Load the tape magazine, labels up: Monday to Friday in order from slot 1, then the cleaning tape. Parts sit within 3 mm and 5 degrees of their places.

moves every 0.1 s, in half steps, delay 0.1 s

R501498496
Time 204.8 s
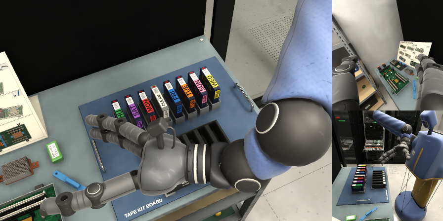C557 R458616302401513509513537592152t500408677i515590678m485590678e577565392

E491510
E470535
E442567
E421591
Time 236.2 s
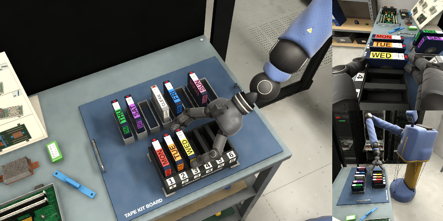C557 R504700351424555466459500591095t500439677i515556678m485557678e635583437

R501510497t500517500i500486500m500487500
R503504496t500501500i500500501m500500501
R503500496t500499500i500501500m500501500
R501498497t500498500i500502500m500502500
R501496497500500500500t500497500i500503500m500503500
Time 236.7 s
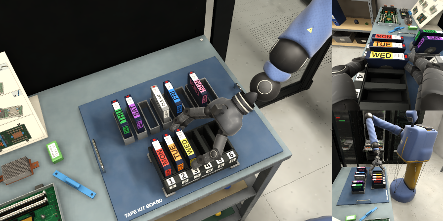C557 R504700351424556467460500591100t500436677i515559678m485559679e635583437

R501492497t500493500i500508500m500508500
R501484497t500491500i500511500m500510500
R498472496t500495500i500508500
R493454499e511468492
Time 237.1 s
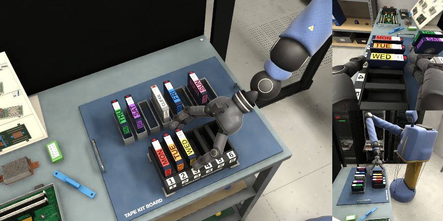C557 R504698351424556467460500591116t500429677i515567679m485567679e635582437

R483438507e514460488
R459436520
R436444533
R419460544
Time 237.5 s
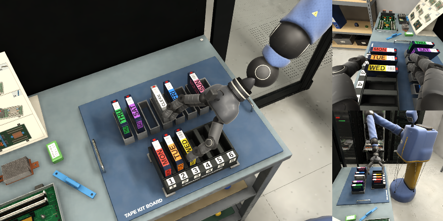C557 R499686354424556467460500591118t500429677i515569679m485569679e638574434

R414470547e475512488
R409480547e467522486
R409488547e461532487
R409496550e458542489
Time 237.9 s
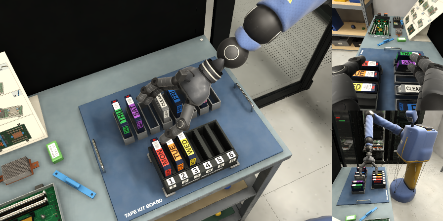C557 R480681364425556466459500591118t500429677i515569679m485569679e633576431

R410502549e454546486
R414510547e453552485
R423516542500502504500e455552484
R444520531e464546488
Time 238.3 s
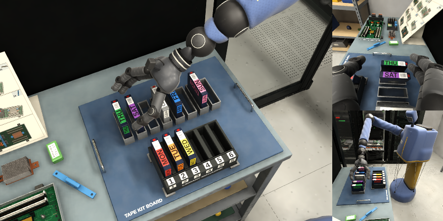C557 R461682375425556466459501591118t500429677i515569679m485569679e624584428

R468522517501502502500e475540496
R487514505e486528499
R497508499
hold
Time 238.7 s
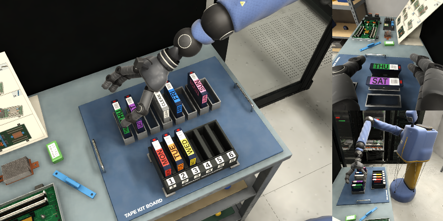C557 R455686378424555466460500591118t500429677i515569679m485569679e619590426

R501498497
hold
hold
R500510496
R502524495
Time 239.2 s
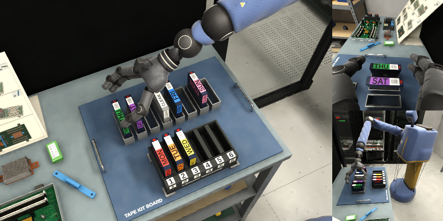C557 R455687378424555467460500592118t500429677i515569679m485569679e619591426

R500540496
R499548498t500507500i500498500m500497500
R501548497t500515500i500490500m500489500
R502538499t500513500
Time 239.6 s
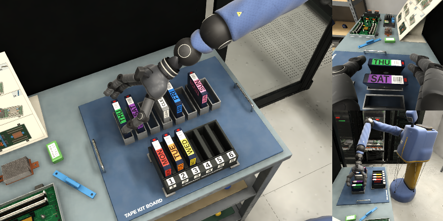C557 R455696378424555466460500592113t500432677i515568679m485568678e617596427

R502526499t500504500i500490499m500489499
R500516500t500493500i500498500m500499500
Rt500505501i500495500m500493500
Rt500521500i500487500m500486500
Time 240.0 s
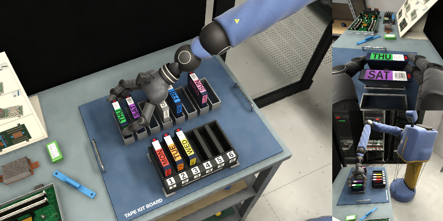C557 R455701378424555467460500592102t500435677i515559678m485559678e616600427

Rt500532498i500478499m500477499
R501494497i500478499m500477499
R502482499t500533495i500472497m500471497
R502468499
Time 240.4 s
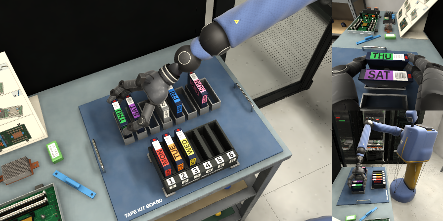C557 R455701378424555467460500592096t500439677i515557678m485557678e616600427

R499446498i500473497
R502428495
R509410491
R515400482
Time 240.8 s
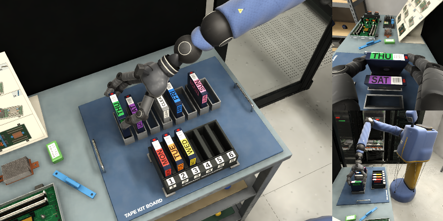C557 R455689378424555467460500592095t500439677i515557678m485557678e618594427

R530400468
R546410459e535430497
R560422456e544432501
R572434456500498500500e549440507
